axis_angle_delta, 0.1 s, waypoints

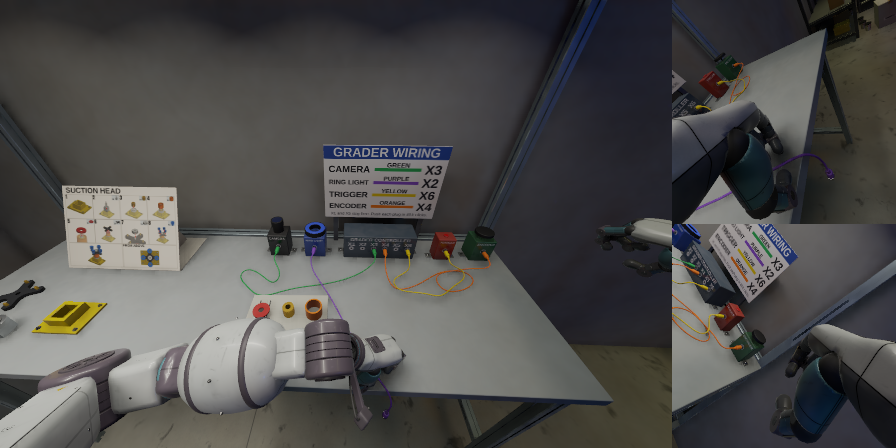R 632 -690 1101, 42 -11 -90, 82 48 32, 17, tips 24 32 133, 25 84 135, 9 55 93. L 421 -89 883, 0 -2 -100, -56 83 -2, 14, tips 24 -34 133, 26 -83 135, 9 -54 93. Base. Camera 185 3 1494, 82 3 -57, 4 -100 0

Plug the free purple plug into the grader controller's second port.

right position: 0.0 0.0 0.0; rotation: -0.50 0.51 -0.70 0.2; gripper: 1.7; thumb: 0.0 -0.1 0.0; index: 0.0 0.0 0.0; middle: 0.0 0.0 -0.1
left position: 0.0 0.0 -0.5; gripper: 1.4; thumb: 0.1 0.0 0.1; index: 0.0 0.0 0.0; middle: 0.0 0.0 0.1
base: 0.0 0.0 0.0
